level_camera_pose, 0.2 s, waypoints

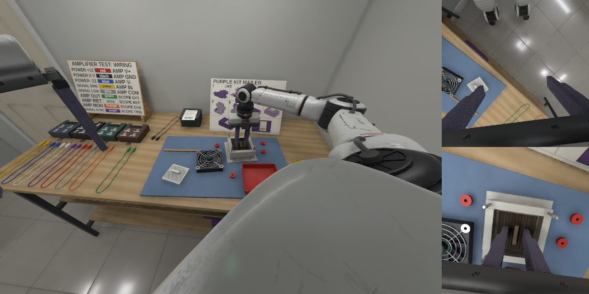R 99 491 549, 0 100 -1, 100 0 9, 30. L -280 187 161, 0 100 0, -69 0 -73, 128. Base. Head -47 43. Camera 550, 0 68 73, 100 0 0
R525623387500600499600500509030 L430547290500600500431500427128 B500500500 E500500

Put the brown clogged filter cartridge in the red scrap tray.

R525623387500600500600500509000
